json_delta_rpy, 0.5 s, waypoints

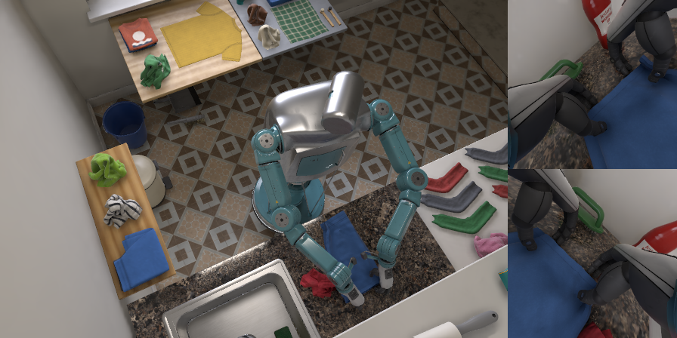R 684 -52 927, -6 11 -99, 94 35 -2, 40, tips 15 19 124, 21 73 125, 4 75 125. L 662 61 927, -3 -12 -99, -100 -5 3, 40, tips 15 -18 124, 21 -73 125, 4 -74 125. Base. Camera 698 -519 2539, -37 14 -92, 29 96 3

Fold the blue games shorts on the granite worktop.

{"right": {"position": {"x": -4.4, "y": -2.1, "z": -1.6}, "rotation": {"roll": 0.5, "pitch": -0.7, "yaw": -0.2}, "grip": 0.25, "thumb": {"thumb_x": 0.1, "thumb_y": 7.0, "thumb_z": 0.0}, "index": {"index_x": 0.0, "index_y": -9.7, "index_z": 0.0}, "middle": {"middle_x": 0.0, "middle_y": -9.9, "middle_z": 0.0}}, "left": {"position": {"x": -5.6, "y": 0.3, "z": -3.8}, "rotation": {"roll": -0.1, "pitch": -0.5, "yaw": 0.0}, "grip": 0.26, "thumb": {"thumb_x": 0.8, "thumb_y": -7.1, "thumb_z": 0.0}, "index": {"index_x": 0.0, "index_y": 9.6, "index_z": 0.1}, "middle": {"middle_x": 0.0, "middle_y": 7.9, "middle_z": 0.0}}}
